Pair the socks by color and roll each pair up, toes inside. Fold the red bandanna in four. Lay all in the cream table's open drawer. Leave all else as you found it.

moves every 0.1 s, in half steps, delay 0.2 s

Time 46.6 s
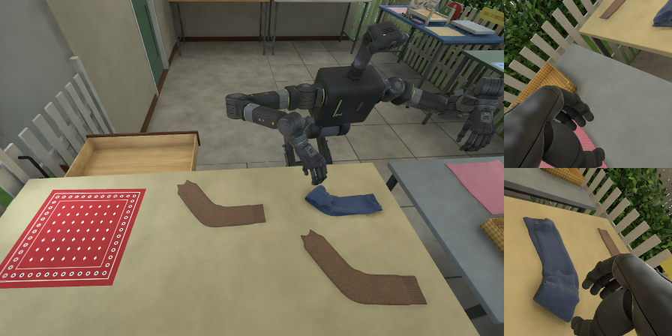C546 R558665400512599487568483429040t515519624i521574625m504574625r487575621l473577609e484637479 L716650434500600500525500597040t515480624i521426625m504426625r488425622l472424609e751655506

hold
R514518493499500497500t500497500i500503500m500503500r500503500l500503500
R527540485497498497500t500492500i500508500m500509500r500508500l500505500
R533554483497498497500t500489500i500511500m500512500r500511500l500511500
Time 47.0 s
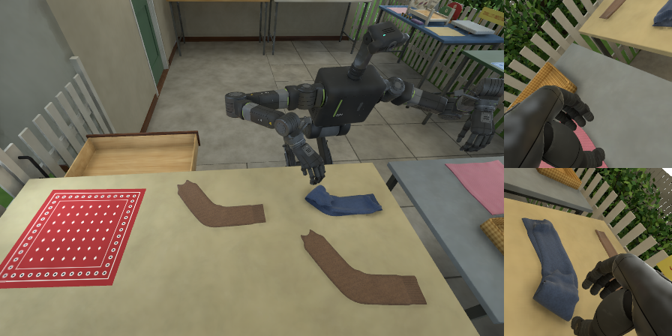C546 R559665400512598487568482429040t515519624i521574625m504574625r487575621l473577609e484637478 L716651433500600500525500597040t515480624i521426625m504426625r488425622l472424609e751655506

R531552482495500496500t500491500
R525546486
R516542493
R508536497498500499500l500501500
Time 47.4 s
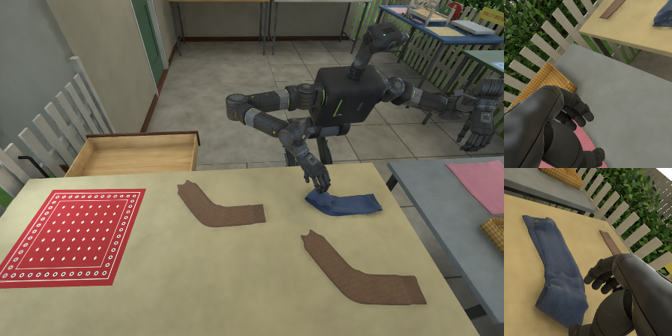C546 R565676396515598485568479430062t515508624i521585625m504586625r487586621l473588609e485638473 L716651433500600500525500597040t515480624i521426625m504426625r488425622l472424609e751655506

R504534500
R503534499
R503530499
R502518501
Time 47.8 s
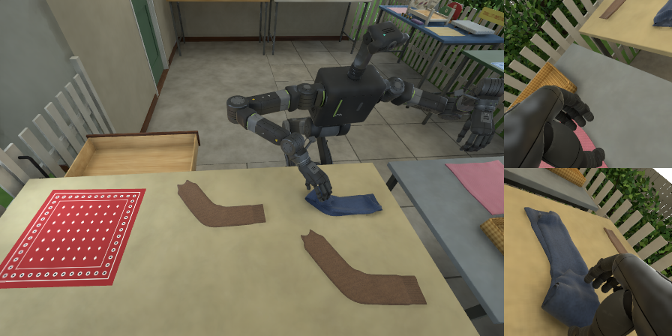C546 R567684395515598485568478430064t515507624i521586625m504586625r487586621l472589609e486640472 L716651434500600500525500597040t515480624i521426625m504426625r488425622l472424609e751655506

R499504502
hold
hold
hold
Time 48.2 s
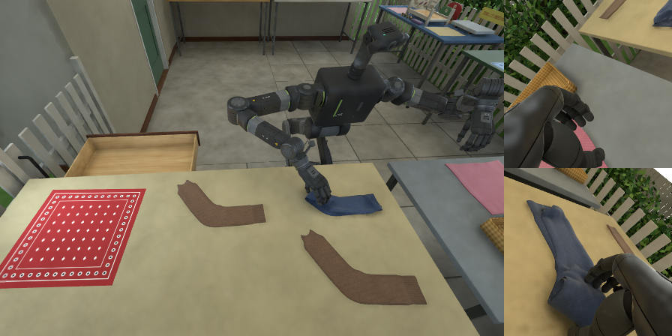C546 R567688395515598485568478430063t515507624i521586625m504586625r487586621l472589609e486640472 L716651434500600500525500597040t515480624i521426625m504426625r488425622l472424609e751655506

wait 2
Rt500504500i500495500m500497500r500496500l500496500
Rt500510500i500490500m500491500r500491500l500491500
Rt500513500i500487500m500488500r500488500l500488500
R502500501t500512500i500488500m500488500r500488500l500489500
Rt500510500i500489500m500488500r500488500l500488500
Rt500509500i500489500m500488500r500488500l500488500
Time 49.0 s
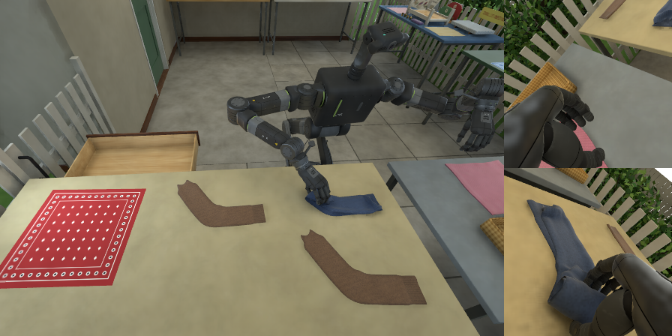C546 R567688395515598485568478430043t515517624i521574625m504576625r487576621l473578609e486640472 L716651434500600500525500597040t515480624i521426625m504426625r488425622l472424609e751655506

Rt500509500i500496500m500490500r500495500l500493500
Rt500508500i500496500m500495500r500495500l500495500
Rt500504500i500497500m500497500
R499498502i500499500m500499500r500497500l500498500
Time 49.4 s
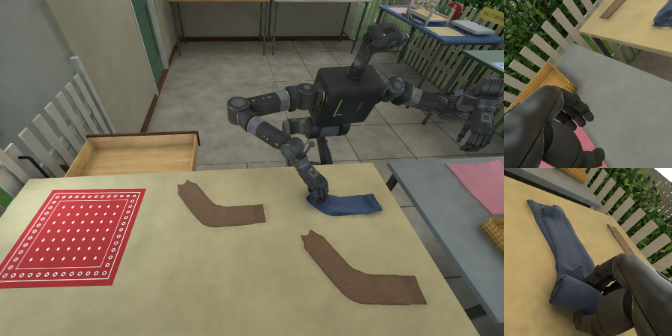C546 R568688395515598485568478430021t515528625i521564625m504563625r487564622l472566609e486640471 L716651434500600500525500597040t515480624i521426625m504426625r488425622l472424609e751655506

Rt500508498i499496499m500496499r500494500l500494500
Rt501516495i499492498m500494498r500494500
Rt501518494i499491497m500494498
Rt501512496l500498500
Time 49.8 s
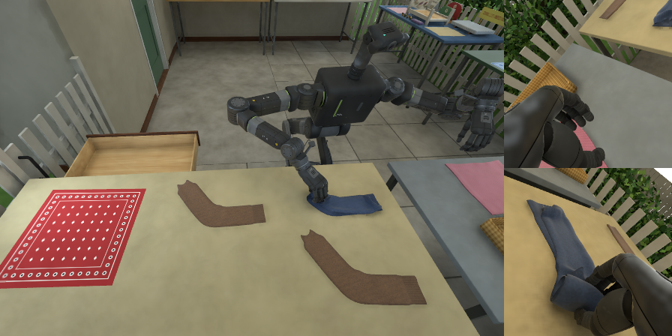C546 R568688395515598484568478430008t516536623i521559625m504559625r487557622l472559609e486640472 L716651434500600500525500597040t515480624i521426625m504426625r488425622l472424609e751655506

Rt500508497i500495498r500498500
R500500500t500506498i500496499
Rt500505499i500497500m500498500
Rt500504499i500498500
R502500501t500504499l500499500
Rt500503500r500499500l500498500
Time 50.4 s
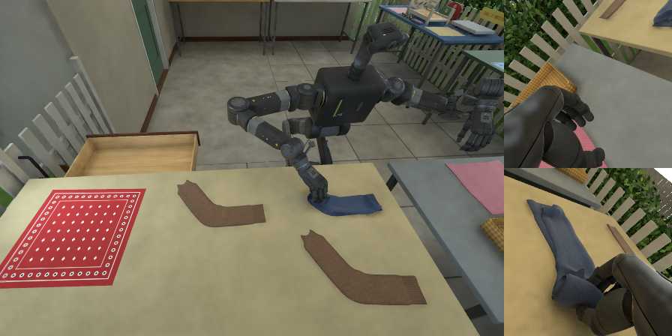C546 R568688394515598484568478430008t516536623i521559625m504558625r487555622l472557609e486640471 L716651434500600500525500597040t515480624i521426625m504426625r488425622l472424609e751655506

Rt499501500i500499500m500499500
R500500500
Rt499501500r501498500
hold
R502500501
Rl501499500
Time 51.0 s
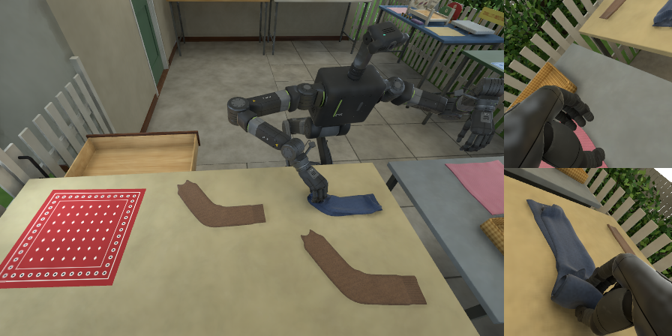C546 R568688394515598484568478430010t516533624i521559625m504557625r488554622l472556609e486640471 L716651434500600500525500597040t515480624i521426625m504426625r488425622l472424609e751655506

R500500500m500499500
R500500500t500502499
hold
R500502500
R500502500
Rt499502500
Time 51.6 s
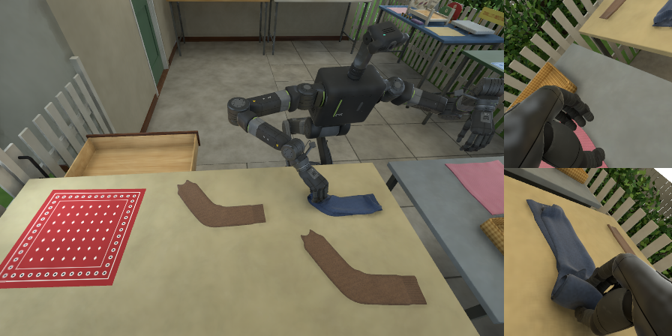C546 R568689394515598484568478430010t516533624i521559625m504556625r488553622l473555609e487640470 L716651434500600500525500597040t515480624i521426625m504426625r488425622l472424609e751655506

hold
R503500499502500501500
R503496497507500505500
R505488493516500515500
R507482492525500523500e524484445
R510476491528500528500
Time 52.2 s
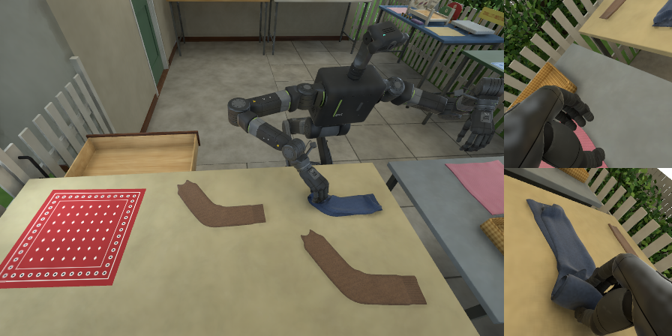C546 R569688394513598488569482430010t516532625i521559625m504556625r488553622l473555609e488640467 L716651434500600500525500597040t515480624i521426625m504426625r488425622l472424609e751655506

R510472491528500528500
R509472493528500528500
R511474494528498528500
R517480490524490527500
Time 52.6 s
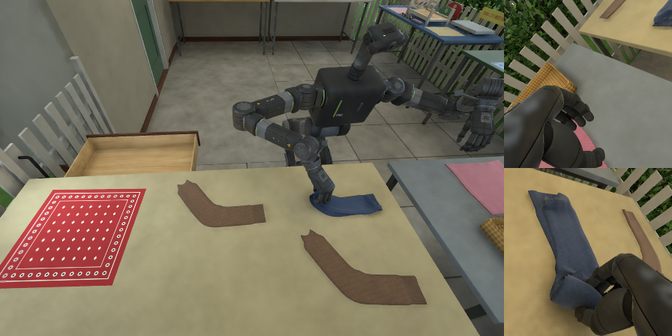C546 R570684392494600507570510429010t515533625i521559625m504557625r488553622l473555609e496636453 L716651433500600500525500597040t515480624i521426625m504426625r488425622l472424609e751655506

R522484487520482525500
R525484486518478524500
R526484484518476524500
R526486484516476524500
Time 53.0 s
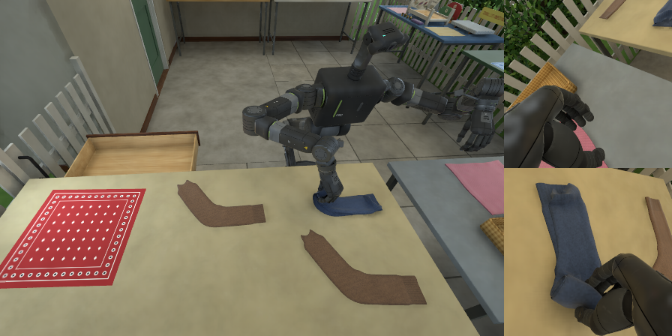C546 R573680390473594522571535439010t515533625i521559625m504557625r488553622l473555609e508632440 L716651433500600500525500597040t515480624i521426625m504426625r488425622l472424609e751655506

R525488486516476524500
R527494487516476526500
R527500487516476526500
R524510488512476529500
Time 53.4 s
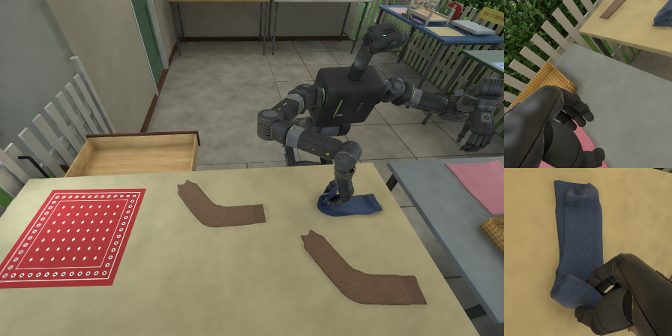C546 R578677387453584527572554457010t515533625i521559625m504557625r488553622l473555609e523629430 L716651434500600500525500597040t515480624i521426625m504426625r488425622l472424609e751655506

R524516488510476528500
R523518490510476530500
R523518490510476530500
R523518490510476530500e580500482
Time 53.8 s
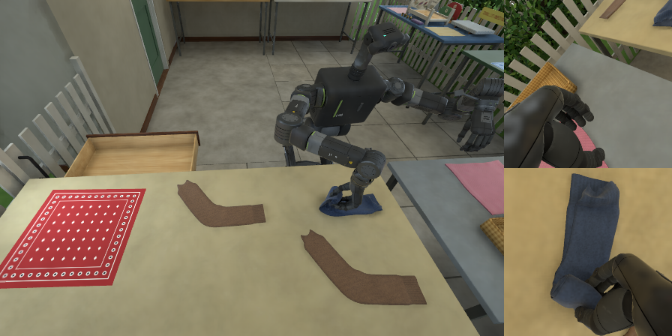C546 R582679384433570525565571475010t515533625i521559625m504557625r488553622l473555609e540628423 L716651434500600500525500597040t515480624i521426625m504426625r488425622l472424609e751655506

R521516491509478525500
R511508494505486515500
hold
hold
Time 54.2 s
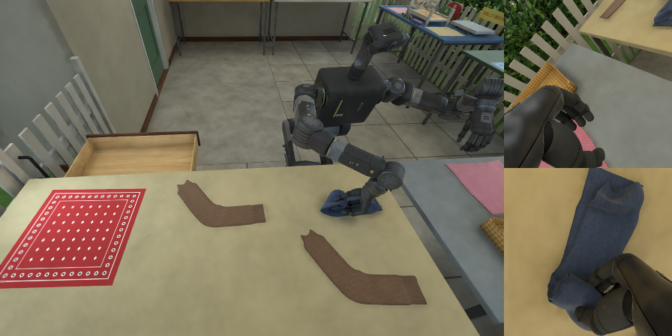C546 R587683381417553516552585491010t515533625i521559625m504557625r488553622l473555609e553629420 L717651434500600500525500597040t515480624i521426625m504426625r488425622l472424609e751655506

hold
R499498502
hold
Rt500500499i500501500m500501500r499501500l499502500
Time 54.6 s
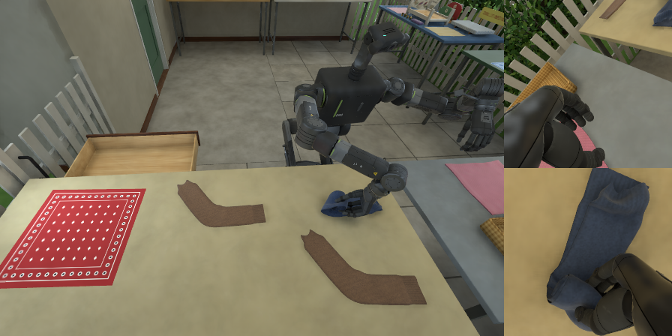C546 R586683381417553516552585491010t515533625i521559625m504557625r488553622l473555609e553629420 L716651434500600500525500597040t515480624i521426625m504426625r488425622l472424609e751655506

Rt500495500i500506501m500507501r499509500l499509501
Rt500491500i500511500m500513500r500517500l499516500
Rt499491500i500510500m500513500r501513500l500515500
Rr501509499
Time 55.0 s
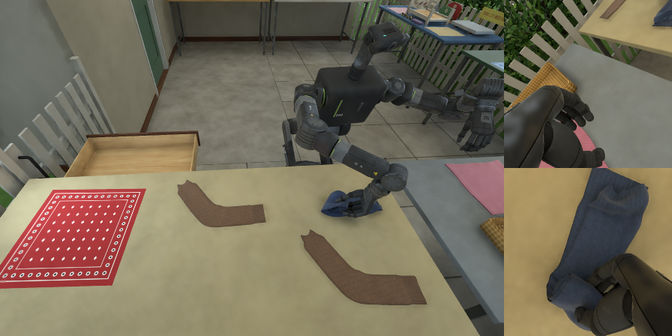C546 R587683381417553516552585491017t515530624i521563626m504561626r487558622l472560610e553629420 L716651434500600500525500597040t515480624i521426625m504426625r488425622l472424609e751655506

Rt500497500r500505499l501505499
hold
hold
R506496500
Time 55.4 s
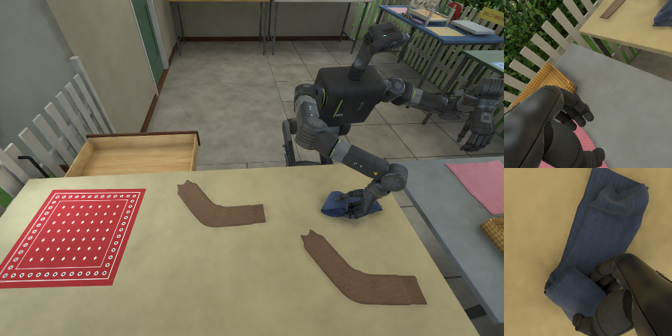C546 R587683381417553516552585491033t515523624i521571625m504571625r488571621l472573609e553629420 L716651434500600500525500597040t515480624i521426625m504426625r488425622l472424609e751655506

R520492497499500497500
R530490495500500496500
R532490495500500496500
R525476497498500488500
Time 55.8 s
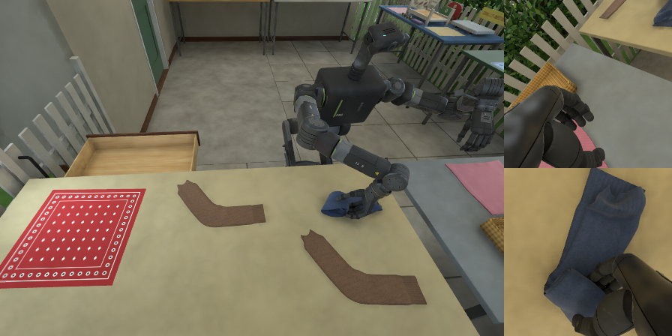C546 R590682381417554516553584490034t515522625i521571625m504572625r488572621l473574609e557629420 L716651434500600500525500597040t515480624i521426625m504426625r488425622l472424609e751655506

R511454500494500478500
R497436501491500468500
R490432503492500465500e441470513
R483444504493500463500
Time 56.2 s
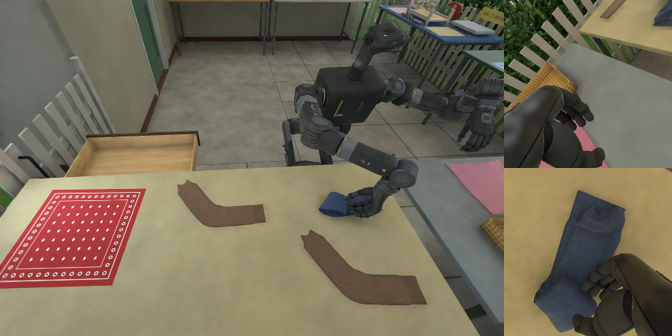C546 R594676380424563514562578488034t515522625i521571625m504572625r488572621l473574609e553625420 L717651434500600500525500597040t515480624i521426625m504426625r488425622l472424609e751655506

R474462505494500461500
R467476506494502461500
R465480508493502463500
R467480508493500463500
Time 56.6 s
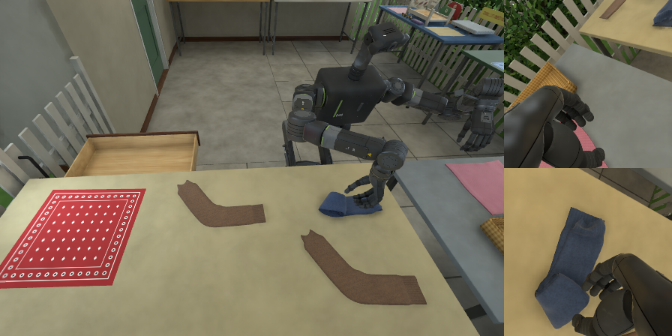C546 R591666380444582511581557485034t515522625i521571625m504572625r488572621l473574609e537624424 L717651434500600500525500597040t515480624i521426625m504426625r488425622l472424609e751655506

R467482508493500463500
R467484508492506465500
R468490511491512468500
R468494511490520472500
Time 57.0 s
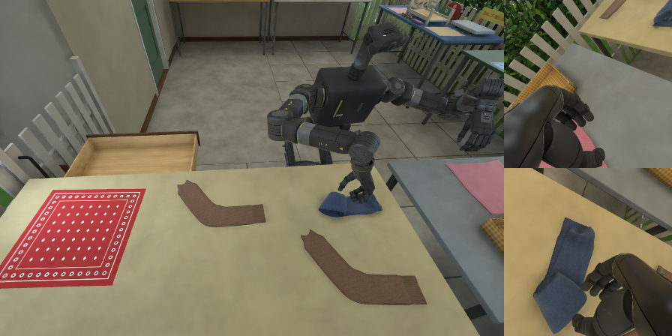C546 R586663381468594506593533482034t515522625i521571625m504572625r488572621l473574609e521628431 L716651434500600500525500597040t515480624i521426625m504426625r488425622l472424609e751655506

R469500513490526477500e435512550
R469500513490528477500e438510553
R471500514490528477500e442518554
R469502513488528476500
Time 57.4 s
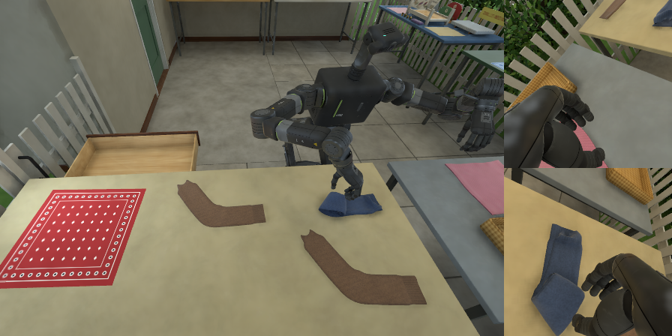C546 R580663383487599502593513466034t515522625i521571625m504572625r488572621l473574609e507631441 L716651434500600500525500597040t515480624i521426625m504426625r488425622l472424609e751655506

R469502513488528476500
R471500514490528477500
R471502514490528477500
R478502513492520482500
